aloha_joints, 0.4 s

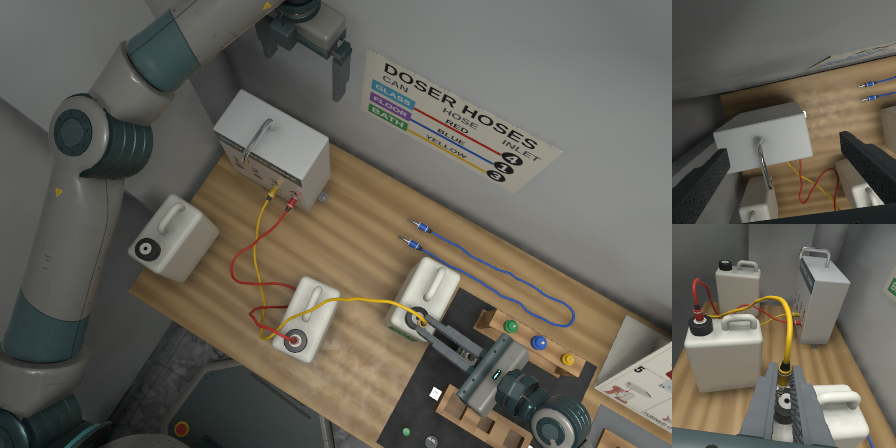R joints 75 67 -75 115 -52 49 -53, 545 -175 1078, 9 86 -51, 99 -10 0, 15. L joints 111 19 -84 44 -85 113 -153, 754 239 1263, 0 0 -100, 0 -100 0, 128. Torso joints 724. Camera 422 -56 2000, 20 13 -97, 57 -82 0
[1.937, 0.334, -1.468, 0.765, -1.485, 1.971, -2.675, 1.00, 1.303, 1.163, -1.305, 2.005, -0.904, 0.852, -0.918, 0.11, 0.724]

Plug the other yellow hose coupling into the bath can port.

[1.937, 0.335, -1.467, 0.764, -1.485, 1.971, -2.676, 1.00, 1.305, 1.142, -1.308, 1.993, -0.919, 0.841, -0.906, 0.00, 0.724]
